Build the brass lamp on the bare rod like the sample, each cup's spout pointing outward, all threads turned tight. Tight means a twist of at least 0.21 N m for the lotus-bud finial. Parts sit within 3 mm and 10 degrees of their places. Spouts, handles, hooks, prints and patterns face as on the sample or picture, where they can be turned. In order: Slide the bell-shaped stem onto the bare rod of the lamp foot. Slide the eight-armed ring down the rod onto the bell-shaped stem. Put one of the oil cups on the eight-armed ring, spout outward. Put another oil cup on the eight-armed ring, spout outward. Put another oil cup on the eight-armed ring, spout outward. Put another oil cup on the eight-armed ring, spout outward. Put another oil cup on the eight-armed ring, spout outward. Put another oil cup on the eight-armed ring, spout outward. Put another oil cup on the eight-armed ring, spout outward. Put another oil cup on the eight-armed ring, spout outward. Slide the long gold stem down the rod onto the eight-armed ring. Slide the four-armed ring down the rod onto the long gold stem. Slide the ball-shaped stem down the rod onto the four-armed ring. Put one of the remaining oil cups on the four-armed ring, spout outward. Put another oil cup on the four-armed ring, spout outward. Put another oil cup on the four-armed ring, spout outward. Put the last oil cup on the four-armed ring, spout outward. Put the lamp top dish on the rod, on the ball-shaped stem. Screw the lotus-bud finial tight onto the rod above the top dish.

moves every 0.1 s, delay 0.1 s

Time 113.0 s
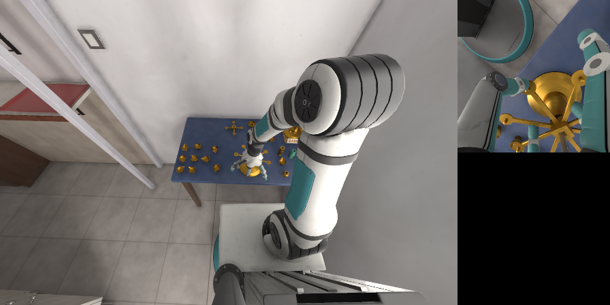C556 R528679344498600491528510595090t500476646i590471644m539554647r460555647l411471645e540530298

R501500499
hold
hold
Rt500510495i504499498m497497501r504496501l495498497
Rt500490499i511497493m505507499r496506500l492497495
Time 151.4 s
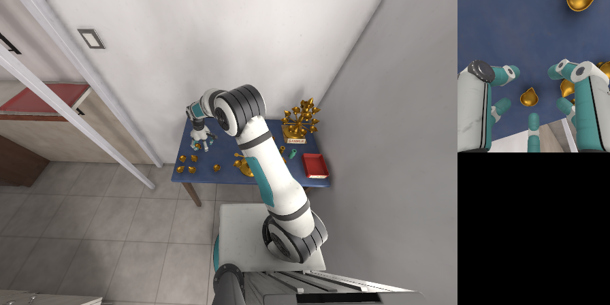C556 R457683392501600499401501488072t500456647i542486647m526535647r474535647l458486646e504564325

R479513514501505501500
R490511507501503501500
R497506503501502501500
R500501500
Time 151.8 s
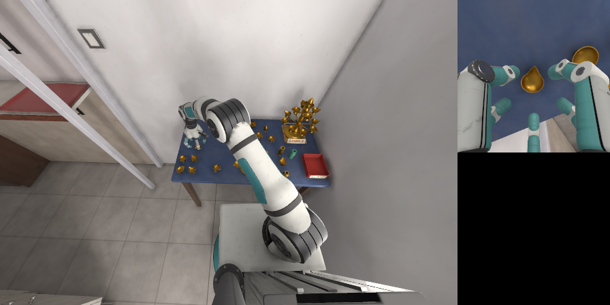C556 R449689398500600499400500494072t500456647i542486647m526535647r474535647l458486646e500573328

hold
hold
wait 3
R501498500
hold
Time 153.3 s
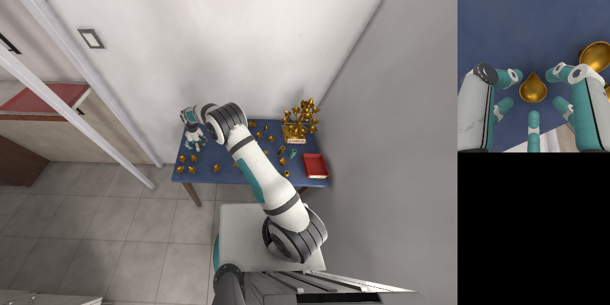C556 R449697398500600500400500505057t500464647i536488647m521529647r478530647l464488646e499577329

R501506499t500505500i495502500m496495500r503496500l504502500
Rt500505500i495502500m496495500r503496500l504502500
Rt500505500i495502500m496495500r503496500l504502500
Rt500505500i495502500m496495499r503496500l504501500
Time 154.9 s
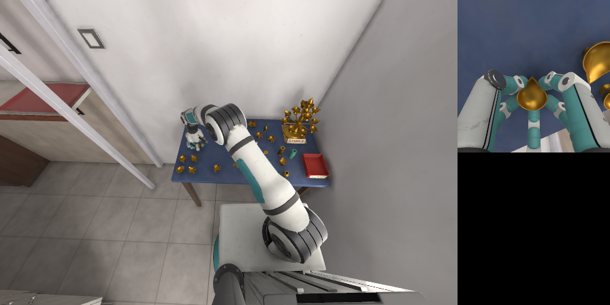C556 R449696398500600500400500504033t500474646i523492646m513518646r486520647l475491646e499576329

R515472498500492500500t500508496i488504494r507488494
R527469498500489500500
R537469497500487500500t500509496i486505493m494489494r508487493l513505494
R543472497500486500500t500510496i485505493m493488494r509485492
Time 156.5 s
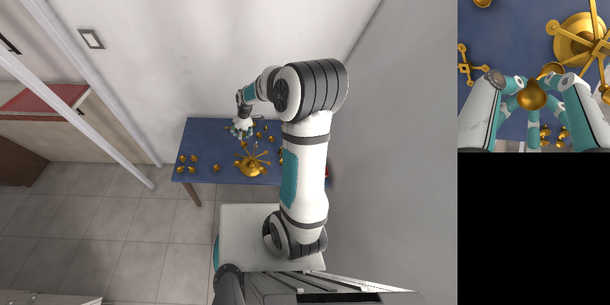C556 R523661391500600501428501431032t500474646i522492646m512518646r486519647l475491646e538537310

R548495482501487499500
R546500477501487499500
R544504474500486499500
R540506475500487499500i485505492m495488494r507484491
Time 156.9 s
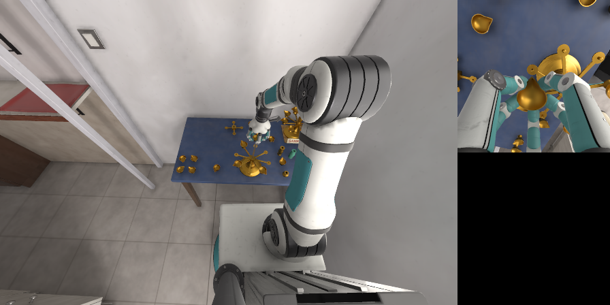C556 R544662382500600502444502417032t500474646i522492646m512518646r486519647l475491646e545532303

R534508478500489500500
R523509484500492500500
R513509491500495499500
R506506495500497499500
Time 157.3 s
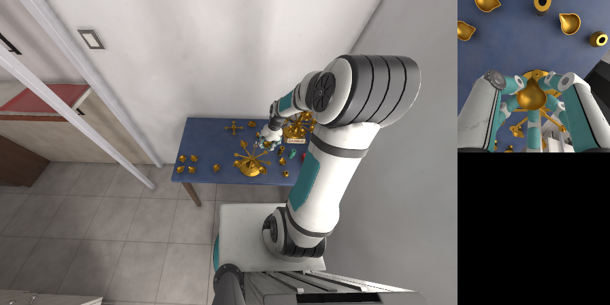C556 R554666375500600502455502411032t500474646i522492646m512517646r485519646l475491646e549531301

hold
hold
hold
R500505499500502499500
R501511499500503499500
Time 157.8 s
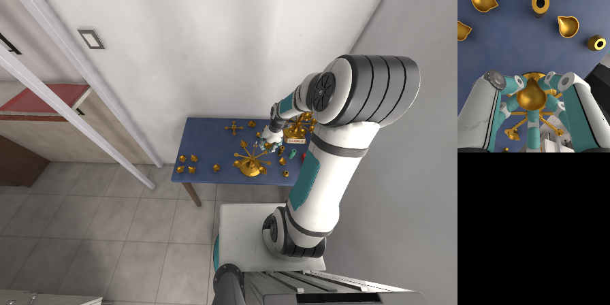C556 R555667374501600502456502410032t500474646i522492646m512517646r485519646l475491646e549532302

R501513498500503499500
R501511498
R501509498500502500500
R501507499t500511495m496489494l513506494
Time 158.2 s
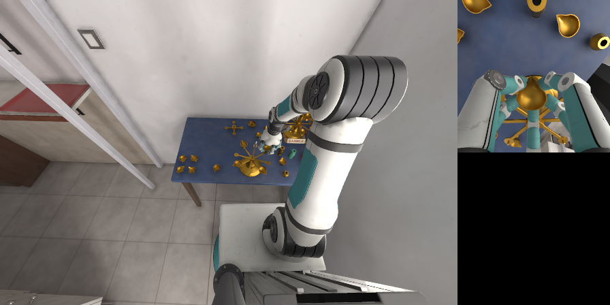C556 R555672374502600502453503412032t500474646i522492646m512517646r485519646l475491646e549533305

R501506499
R501506499
hold
hold
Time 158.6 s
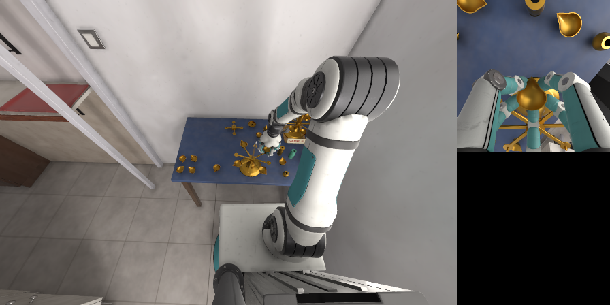C556 R555675374502600502452503413032t500474646i522492646m513517646r485519646l475491646e549535307

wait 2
Rt500506497i492502496m498494497r503491496l507503497
Rt500499500i499500500m500499500r500499500l501500500
Ri501500500m500501500r500501500l499500500
Rm500501500
Rt500500499m501501500r500500499
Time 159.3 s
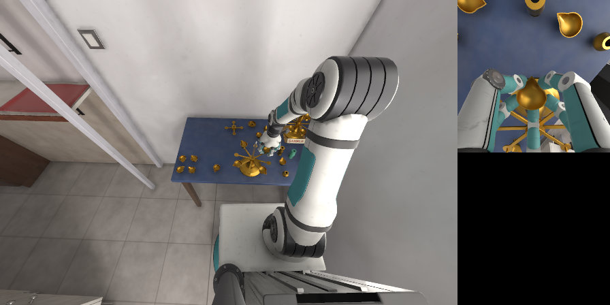C556 R555675374502600502452503413035t500472647i524491647m513519646r485521647l474490647e549535307

Rt500499500i501500500r499500500l499500500
Rt500495500i505498500m504504500r497504500l495498500
Rt500492500i510497500m506508500r494508500l491498500
Rt500495500i508498500r495507500l494499500
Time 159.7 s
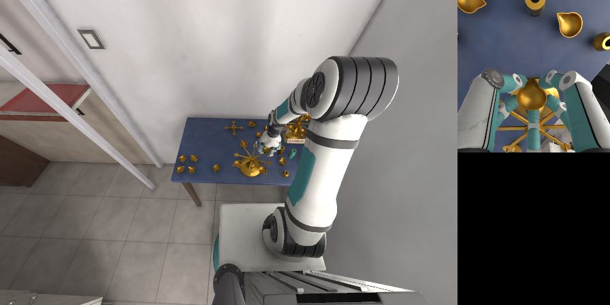C556 R555675374502600502452503413041t500469647i527490647m515521646r483523647l471490646e549535307

Rr497504500l498500500
Ri501500500r500501500
Rm501501500
hold
hold
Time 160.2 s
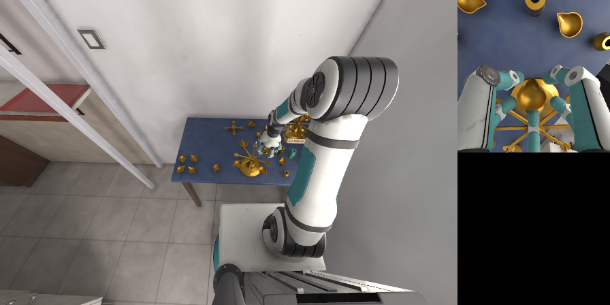C556 R555676374502600502452503413053t500465647i533489647m520527646r480528647l467489646e549535307

hold
R500500499
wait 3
R500492499t500497500i504499500m502504500r498503500l496499500
R499484500t500493500i507498500m505506500r496506500l493498500
R495481505500498500500t500492500i508498500m505507500r495507500l492497500
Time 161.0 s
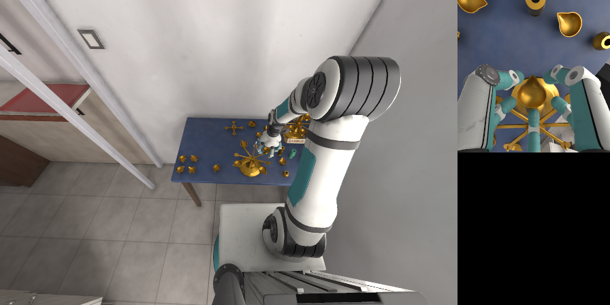C556 R554672374502600502452503413059t500462647i536488647m522530646r478530647l464488646e549533305

R489483512500497500500t500494500l494498500
R481486523500496500500m502503500
R474488532500495500500
R469489537500495501500i501500500
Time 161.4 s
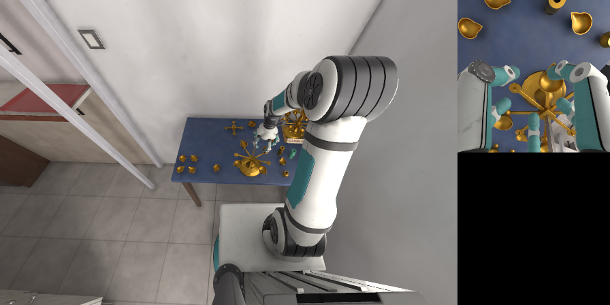C556 R546666384502600502457503410071t500456647i541487647m526535646r475535647l458486647e546534308

R466490538500495501500
R463492533499495500500
R459495524500495500500
R457501509500495501500
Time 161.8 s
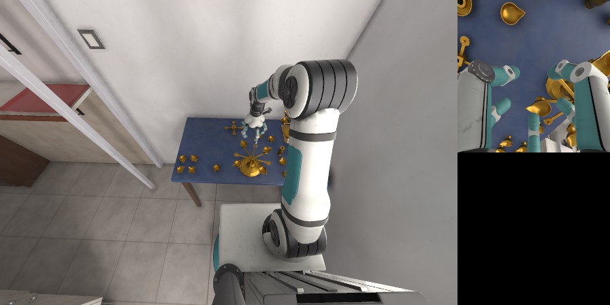C556 R529663398502600501464502407072t500456647i542487647m526535646r475535647l458486647e539540315

R456505495500495501500
R457509481500495501500
R460512471500494501500
R465514465500494501500
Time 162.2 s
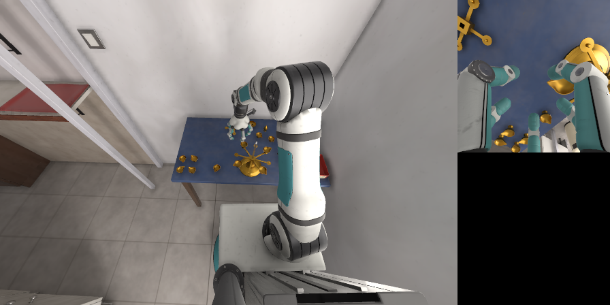C556 R510667392501600501472501404072t500456647i542487647m526535646r475535647l458486647e532541315

R468514463500495501500
R470514461500495501500
R470515460499495500500
R470517460499495500500
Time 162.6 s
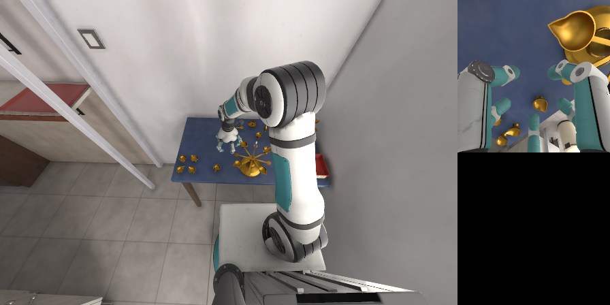C556 R496674375501600500480501402072t500456647i542487647m526535646r475535647l458486647e525539310

R470519461499494501500
R474522465500494501500
R480524472500496501500
R488522482499497501500
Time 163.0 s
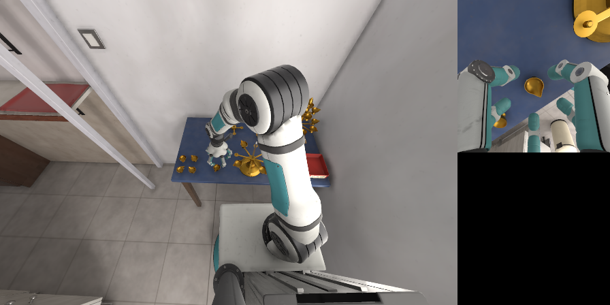C556 R484684361501600500488500401072t500456647i542487647m526535646r475535647l458486647e518540308

R495517491499498501500
R499508497
R501501499
hold
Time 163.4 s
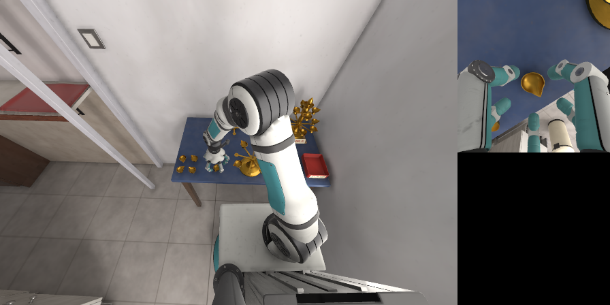C556 R483689358500600499489499401072t500456647i542487647m526535646r475535647l458486647e516543310

hold
R501506499501499500500t500502500i498501500m499499500r501498500l501501500
R501512499501498500500t500505500i495502500m497496500r503496500l505502500
R501516499500498500500t500505500r503496500
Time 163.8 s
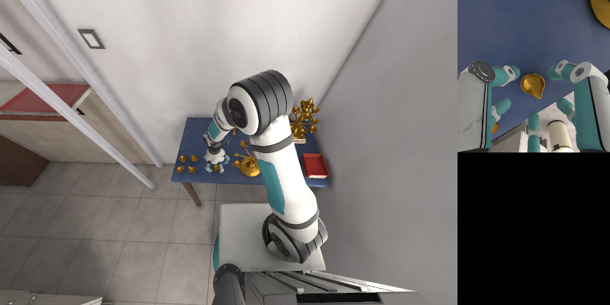C556 R483692358500600500491500400068t500458647i540487647m525534646r476534647l460487647e514544311

R500517500t500505500i495501500m497496500r503496500l505501500
R501515500500499500500t500505500i495501500m497496500r503496500l505501500
R501510499t500505500i495501500r503496500l505501500
R501505499t500505500i495502500m497496500r503496500l504502500
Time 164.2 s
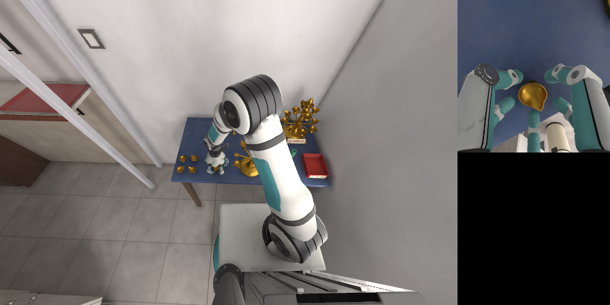C556 R483698358500600500492500400056t500465647i534489647m521529646r479529647l466489647e512548315

Rt500505500i495502500m497496500r503496500l504502500
Rt500505500i495502500r503496500l504502500
Rt500505500i495502500m497496500r503495500l505501500
Rt500505500i495502500m497496500r503495500l505501500
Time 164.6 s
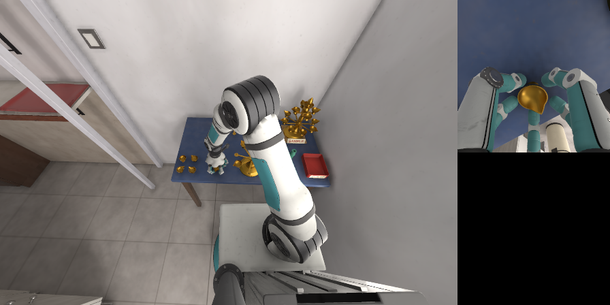C556 R483699358500600500492500400044t500471647i528491647m518525646r482524647l471491647e512549315

Rt500505500i495502500r503495500l505501500
Rt500505500i494501500m497496500r504495500l505502500
Rt500501500i494501500m497496500r501499500l505502500
Ri499500499m500500499l502501500
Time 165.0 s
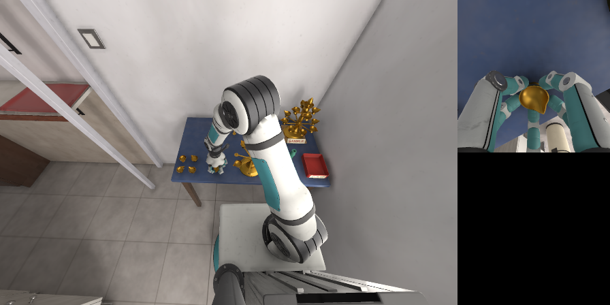C556 R483699358500600500492500400037t500475647i524492648m516522647r484521648l475492647e512548315

Rt500505497i493502496m497495497r505493496l506502497
Rt500510495i488504493m493491494r509488493l511504494
Rt500513495i484505492m490487493r511485491l515505492
R500497499
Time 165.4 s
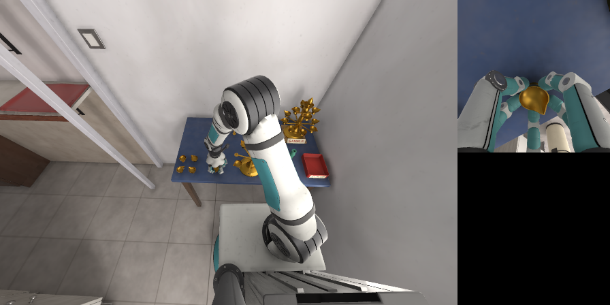C556 R483699358500600500492500400034t500476646i523493646m516521646r485520647l477492646e512549315

R501492499t500511495
R501485499
R502477499501500500500
R504469498501501500500
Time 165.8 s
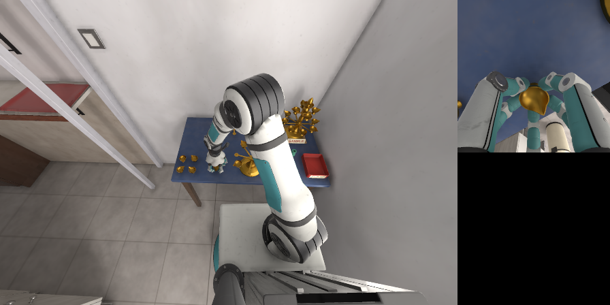C556 R483693358500600500492500400034t500477646i523493646m515521646r485520647l477492646e514545312

R510461495
R516456493501501500500
R523457491
R528460489500501499500
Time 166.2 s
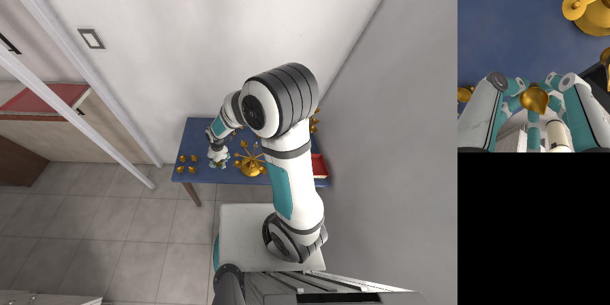C556 R489675356500600502491502400034t500477646i523493646m515521646r485520647l477492646e524534300

R534465486500501499500
R538470484
R541475483500501500500
R542479483501502499500
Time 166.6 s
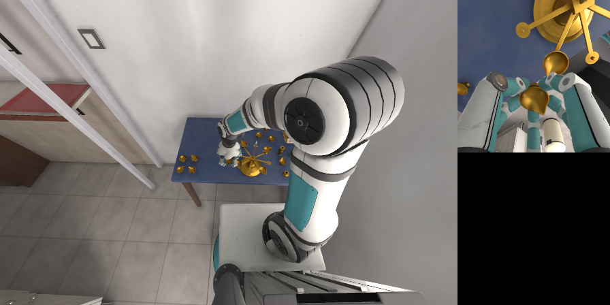C556 R505662350500600502489502401034t500477646i523493646m515521646r485520647l477492646e536526285

R541487483
R539497484
R535507486500501499500
R529514488r511486492l513506493
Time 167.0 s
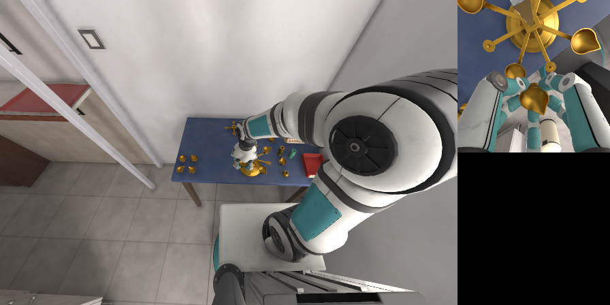C556 R522660343501600503488503401034t500477646i523493646m515521646r485520647l477492646e543523275

R519516492
R511514496
R505507499
hold
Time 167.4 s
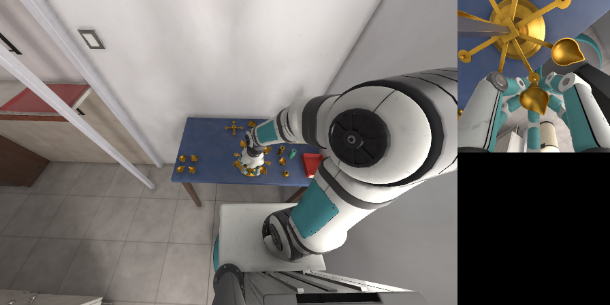C556 R527666341502600503487503401034t500477646i523493646m516521646r485520647l477492646e543524277

R501499499
hold
R501500499
R501505500500500501500
R501511501499500501500
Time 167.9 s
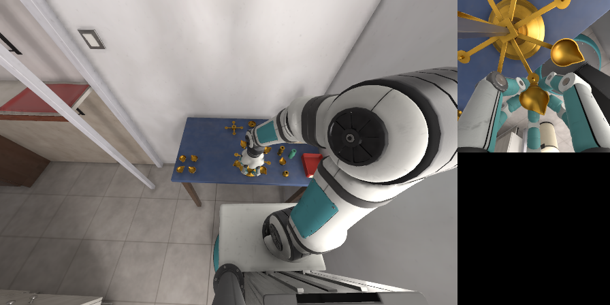C556 R527666341502600503487504401034t500477646i523493646m516521646r485520647l477492646e542524278

R501513501498500501500
R500512501498500502500
R501510501
R501507500
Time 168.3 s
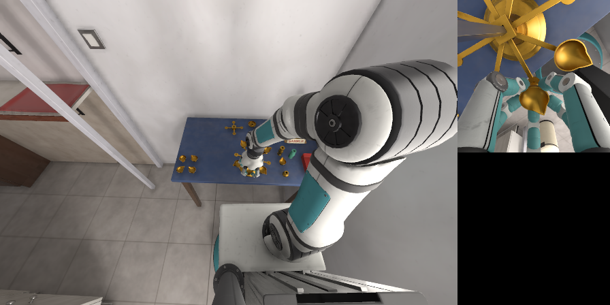C556 R527672341500600501487501401034t500477646i523493646m516521646r485520647l477492646e541526285

R501506499500500500500
R502505499
hold
R501500499
